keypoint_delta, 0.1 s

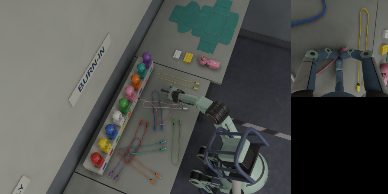R 109 1860 1042, -13 79 59, 75 -31 58, 6, tips 0 -11 133, 9 5 132, -10 6 133. Base. Camera 1868, -4 88 47, 100 4 0

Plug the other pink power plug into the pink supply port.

R500501500505499504496503497t500500499i499500500m501500500 B500500500
